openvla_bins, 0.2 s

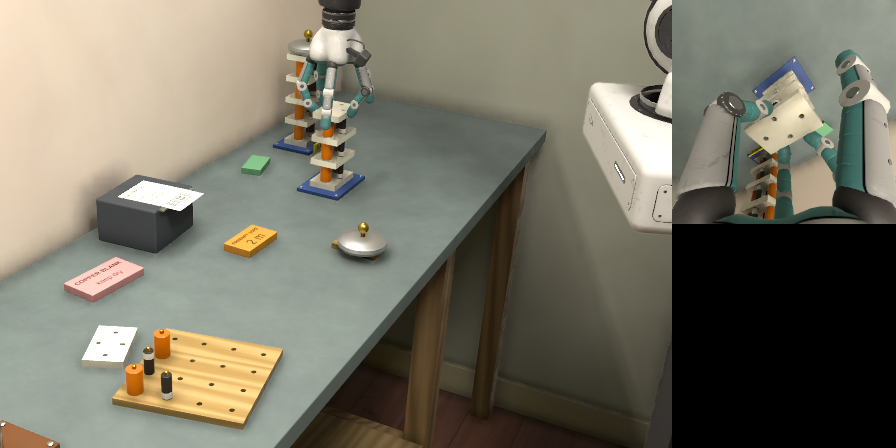R -3 -216 1665, -5 90 43, -89 -24 39, 52, tips 0 -34 146, 89 -29 145, 20 27 146, -21 28 146, -89 -29 145. Camera 673, 5 -90 -43

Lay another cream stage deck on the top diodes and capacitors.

128 127 128 128 128 128 85 128 106 138 128 128 128 135 144 135 121 144 135 128 128 128
